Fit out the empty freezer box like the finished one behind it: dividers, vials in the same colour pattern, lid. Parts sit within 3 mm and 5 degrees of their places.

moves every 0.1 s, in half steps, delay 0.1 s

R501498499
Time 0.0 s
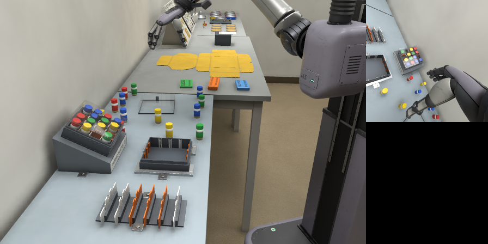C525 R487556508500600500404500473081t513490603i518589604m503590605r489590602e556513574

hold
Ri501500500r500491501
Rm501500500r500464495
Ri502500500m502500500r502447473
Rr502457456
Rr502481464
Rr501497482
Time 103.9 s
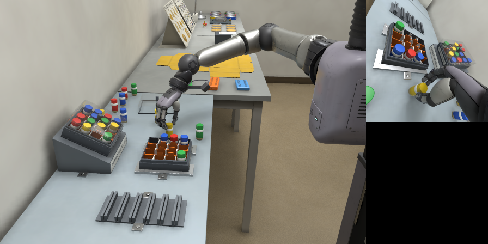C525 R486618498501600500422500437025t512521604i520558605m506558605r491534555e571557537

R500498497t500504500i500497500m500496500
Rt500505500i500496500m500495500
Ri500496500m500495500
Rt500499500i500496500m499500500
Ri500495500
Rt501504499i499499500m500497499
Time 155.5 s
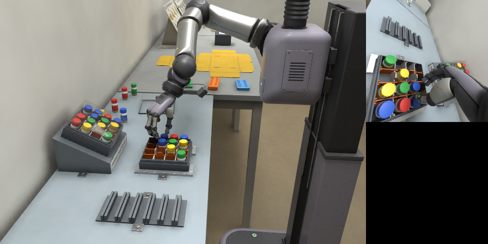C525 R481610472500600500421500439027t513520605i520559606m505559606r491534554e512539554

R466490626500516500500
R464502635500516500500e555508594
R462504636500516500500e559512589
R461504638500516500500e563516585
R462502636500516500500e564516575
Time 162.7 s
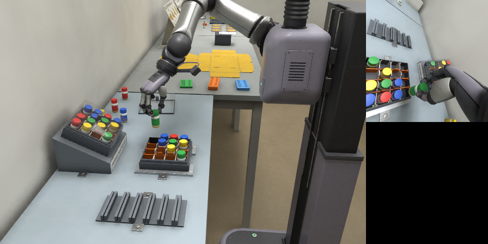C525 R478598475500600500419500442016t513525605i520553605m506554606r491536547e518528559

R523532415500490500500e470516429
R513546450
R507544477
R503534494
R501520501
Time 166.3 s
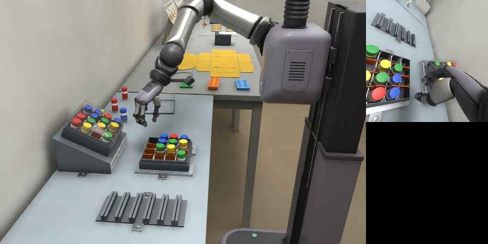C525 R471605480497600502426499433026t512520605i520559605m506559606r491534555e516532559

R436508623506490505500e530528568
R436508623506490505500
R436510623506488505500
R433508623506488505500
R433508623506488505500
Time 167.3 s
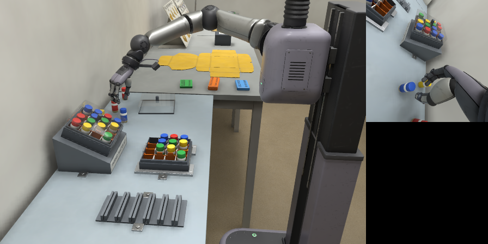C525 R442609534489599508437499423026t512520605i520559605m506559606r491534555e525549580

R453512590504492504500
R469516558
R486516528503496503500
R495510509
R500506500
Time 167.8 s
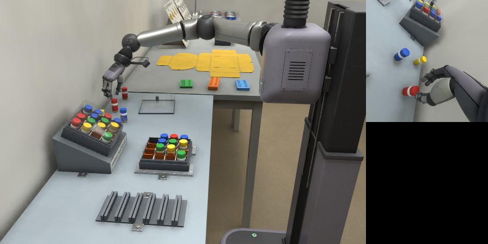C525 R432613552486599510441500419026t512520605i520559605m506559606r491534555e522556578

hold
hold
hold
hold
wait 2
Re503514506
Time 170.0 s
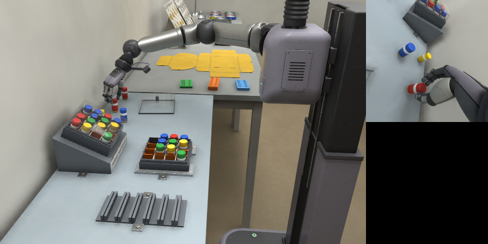C525 R433618552486599510441500420026t512520605i520559605m506559606r491534555e522560578

hold
Rt500506500i500496500m500495500
R501498499i500495500m500494500
Rt500506500i500495500m500494500
Rt500501499i500494500m500499499
Rt500506498i499498499m500497498
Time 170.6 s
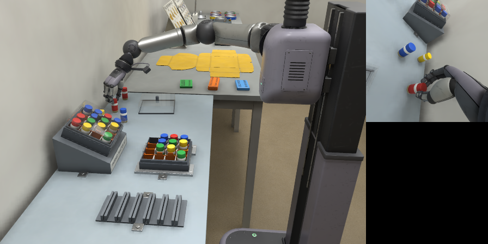C525 R433618552486598510441500420019t512523605i521554606m506555606r491534555e522561578

Rt501512497i499497499m499495498r500500499
Rt502516496i499496498m499493498r500500497
Ri499494498
R501496499t501513496
R501480499t501513496r500500498
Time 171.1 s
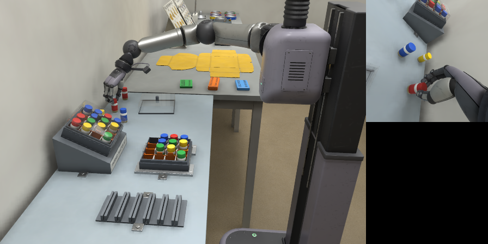C525 R433618552486599510441500420016t513525605i520554605m505554606r491534552e522561578

R503460497r500500498
R506428487
R514410470500502500500t501514496i499493498r500501498
R527418438500504500500
R542442406501506499500e515458511
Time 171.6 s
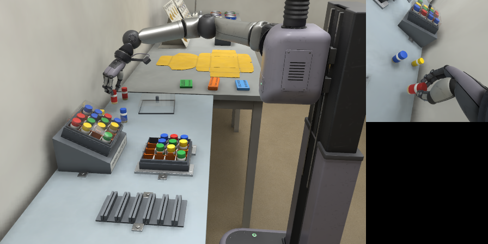C525 R434607550486598510440500420016t513525605i520554605m505554606r491534550e523555579

R554470384501506499500r500501498e513462506
R558488374500506500500t501515495m500492497e507462498
R559496370500506500500r500501498e497460486
R559500367500506500500e488460475
R559500367500508500500e481462467
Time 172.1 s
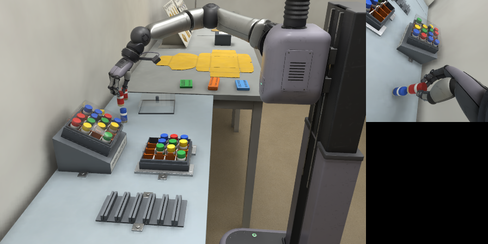C525 R445601526487598512437500423016t513526605i520554605m505554606r491536547e525546580

R560500368499508499500
R559502370499508499500
R559500370499508499500
R558500369500508500500e466470428
R560500368500508500500e464478421
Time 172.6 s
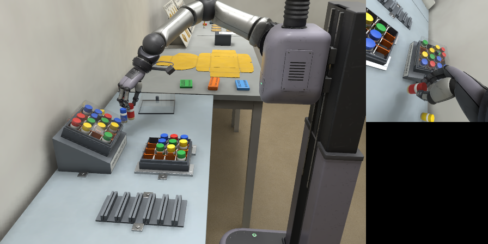C525 R457602498488598512433501426016t513526605i520554605m505554606r491536547e520538570

R559502370500508500500e464486415
R559500370499506501500e467484408
R558502371499506501500e470490402
R554504379499506501500e474496401
R540514412
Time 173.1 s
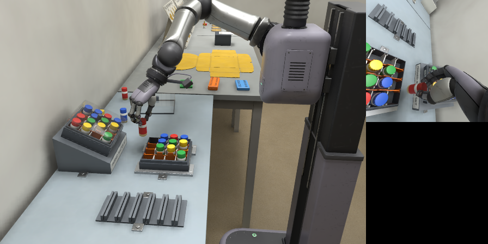C525 R470602470488598513429500430016t513526605i520554605m505554606r491536547e513533551

R525526449
R509526481t500514496i499492498
R504518496
R501508499
R501502499500502500500
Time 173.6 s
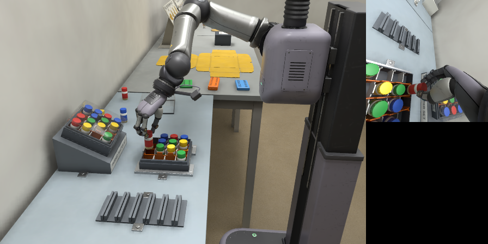C525 R474607461488598513428500431016t512525605i520554605m505554606r491536547e510535541

hold
R500500500
hold
hold
R503510503496500499500
R504522504494500497500
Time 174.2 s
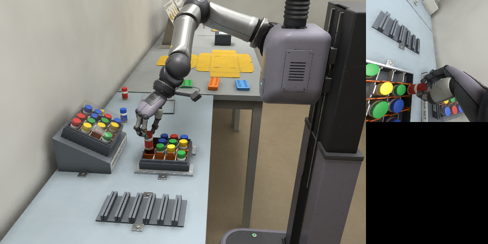C525 R474607461488598513427500431016t512525605i520554605m505554606r491536547e510535541

R504540504494500497500
R501548501496500499500
R501546499
R501536499
R501520499
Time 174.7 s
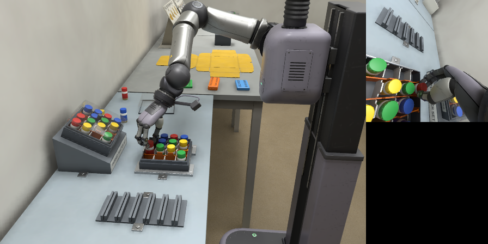C525 R474616462489599509427499431016t512525605i520554605m505554606r491536547e508540541

R501508499
hold
hold
hold
Rt502515495
R500502500
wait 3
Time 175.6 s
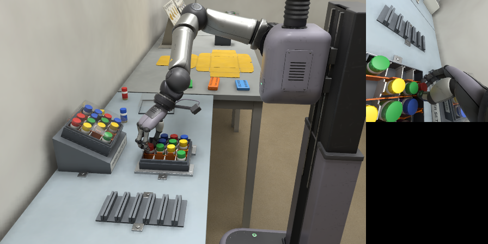C525 R474617462489599509427498431017t512524605i520554605m505554606r491536547e508541541

Rt501508498i499496499m500496499
Rt499500500i500499500m500499500
Rt500499500i500502500m500502500
Rt500498500i500503500m500503500
Rt500497500i500504500m500504500
Rt500497500i500504500m500504500
Ri500502500m500502500r500499502
Rt501499500r500498505
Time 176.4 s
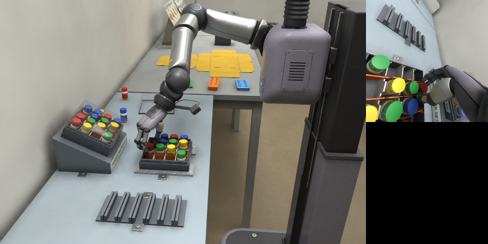C525 R474618462489599509427498431026t511521605i520559605m505559606r491536547e508542541

Rr500498506
Rm500499500
R501490499r500500504
R501476499e503492508
R502450504500498500500
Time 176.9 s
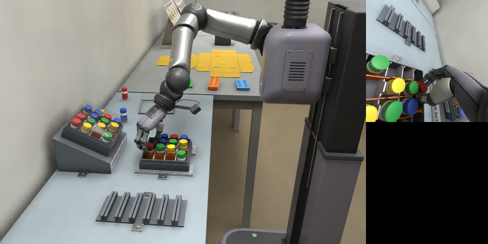C525 R474616462489599509427498431026t512520605i520559605m505559606r491534555e508541541

R501426514500496500500
R499426543500490503500
R495452580502482504500
R488482611502476507500e539490609
R480502628502472507500e545502614
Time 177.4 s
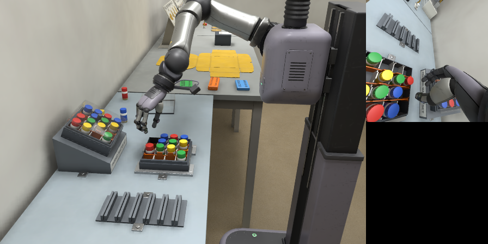C525 R473605473486599509434497425026t512520605i520559605m505558606r491534555e513534554

R466508626502470507500e546510604
R450510617505468507500e542510582
R430510607506466508500e530520560
R414510595506466508500e515540543
R404510588505466510500e502564534
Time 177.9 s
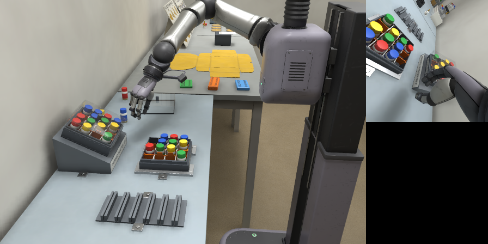C525 R461607498479598507453496412026t512520605i520559605m505558606r491534555e521538571

R399512581505466510500e493582523
R399512581506466511500e488580508
R397510580508466510500e477580487
R397508580509468511500
R399508578509468511500
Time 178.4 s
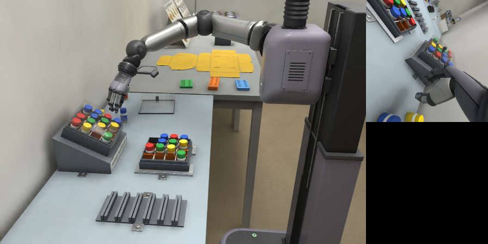C525 R441609514472596505473497404026t512520605i520559605m505558606r491534555e519551573

R415514566508474510500
R441518547505480507500
R469518526503490506500
R488514510
hold
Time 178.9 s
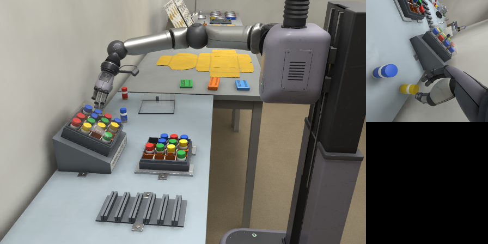C525 R426613525467594503489500401026t512520605i520559605m505558606r491534555e512562563

R500502500
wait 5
R503496497
hold
R503496497
hold
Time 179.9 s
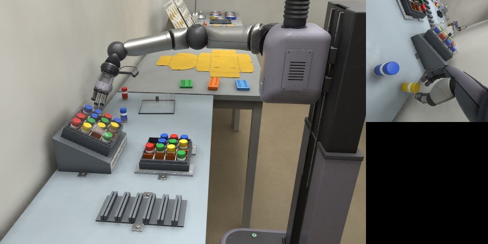C525 R426613526466594504489500401026t512520605i520559605m505558606r491534555e512562563

hold
R503506497
R503516497
R504524498500498500500
R503524500
R503516500
hold
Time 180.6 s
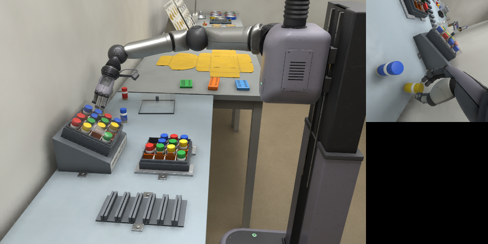C525 R426617526466594504489500401026t512520605i520559605m505558606r491534555e512564562

hold
hold
Rt500505500i500495500m500495500
Rt500506500m500494500
Rt500506500i499494500m500494500
Rt500501500i499494500m500499500
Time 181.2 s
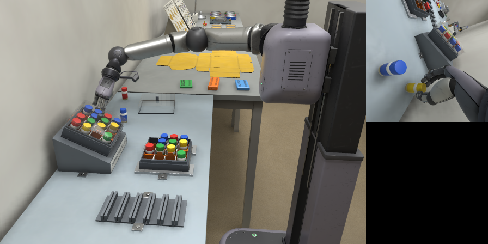C525 R426618526466594503489500401019t512523605i520555606m505555606r491534555e512564562

Rt500504499i499498500m500497499
Rt501511497i499497499m500495498r500500499
Rt501514496i499496498m500494497r500500497
hold
R501496499i500494498m500493497
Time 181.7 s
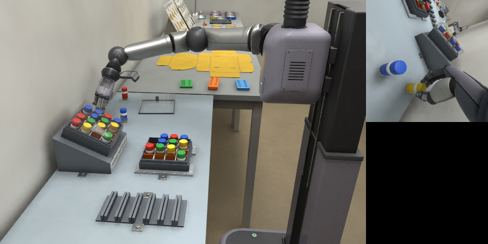C525 R426618526466594504489500401017t512524605i520554606m505554606r491534554e512564562

R503482497r500500498
R507466493500502500500r500500498
R530454473500508500500
R557450452501514499500r500500498e532452557
R585458434501520499500
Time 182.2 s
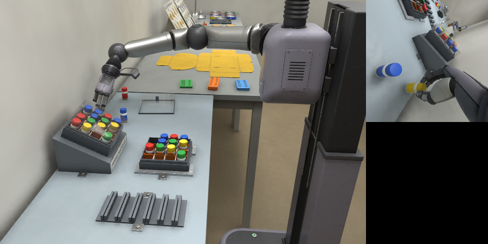C525 R427614525466594504488500401017t512525605i521553605m505554606r491534551e513561564

R598466422500522497500t501514496m500492497r500501498
R607476416499524499500t501515496i498493498m500491497r500501498
R609478413499524499500t501516495e525416512
R609480413499526499500r500501499e520414496
R608478412499526499500r500501499
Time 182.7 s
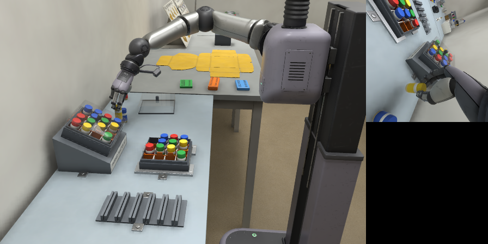C525 R447607510468594510472501404016t512525605i520553605m506554606r491535548e520546574

R602480406499526499500
R594478399499526499500e491440448
R583480391499526499500e479464437
R568478384499526499500e468478422
R555480377500526500500e463482401
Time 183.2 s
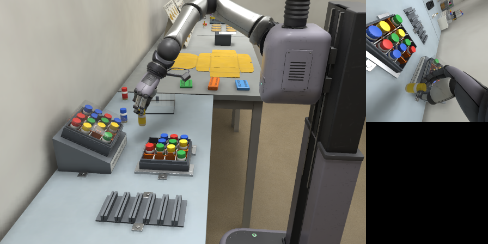C525 R468602490470594515455500411016t512525605i520553605m506554606r491536547e520531566

R544478372500526500500e464482386
R538480369501524501500e469488374
R534484371500524503500
R529506391500520503500
R523528415499516501500
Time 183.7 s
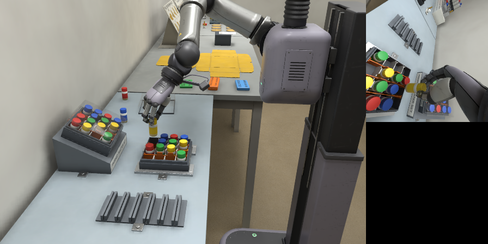C525 R478598463473594521439501420016t512525605i520553605m506554606r491536547e513527542

R515542451
R506542478
R501532496
R500520500
hold
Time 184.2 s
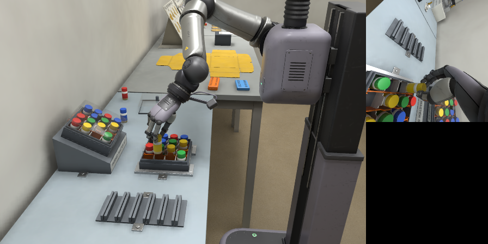C525 R480606452475594523434500425016t512525605i520553605m506554606r491536547e511531528

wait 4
R501500501
hold
hold
hold
R503510503497500497500
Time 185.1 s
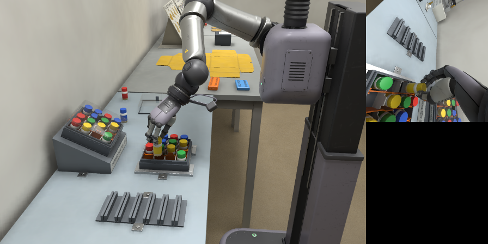C525 R481607453474594522434500425016t512525605i520553605m506554606r491536547e511531528

R504522504494500495500
R502540504
R500550503e487536499
R500548500
R501538499t502516495i499493498m499490496
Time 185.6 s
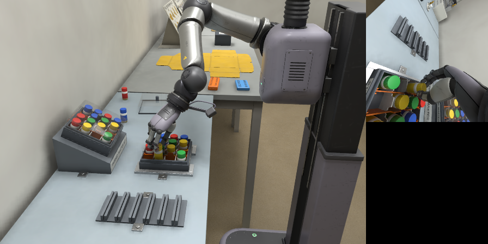C525 R481615453477595520434500425016t512525605i520553605m506554606r491536547e509537529

R501520499
R501508499499500501500
hold
hold
hold
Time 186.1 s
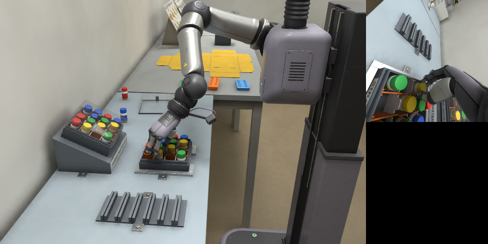C525 R481617453476595519434499425018t512524605i520553605m505554606r491536547e508538528

Rt501512497i499495499m500493498
Rt500504499i500498499m500498499
Rt500499500i500501500m500501500
Rt500498500i500502500m500502500
Rt500497500i500504500m500503500
Rt500496500i500504500m500504500
hold
Rt500499500r500499504
R500496500r500498505
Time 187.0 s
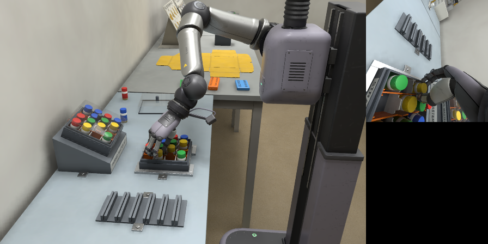C525 R481618453476595519434499425026t512520605i520558605m505559606r491536547e508538528

R500482500r500498506
R500466503500502500500m500499499r500499504
R494448522497508500500r500500503
R487442547494518500500
R474456579490530502500
